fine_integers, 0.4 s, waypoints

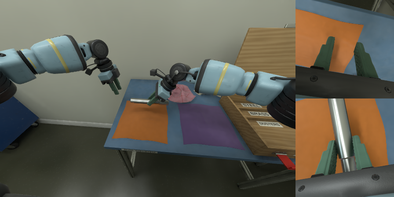R 585 28 93, 1 58 -81, 100 -1 1, 27. L 622 208 126, -1 -23 -97, 100 -1 -1, 35. Base. Head 5 42. Camera 208 7 450, 74 7 -67, 9 -100 0
58455,2846,9339,-18759,-18626,-6066,2705,62225,20825,12589,21134,20981,-2517,3457,0,0,0,884,7317

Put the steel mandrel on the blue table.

59241,5328,6103,-18744,-18622,-6108,27,64127,19223,11119,21178,21025,-2336,3457,-15,2,1,858,7314
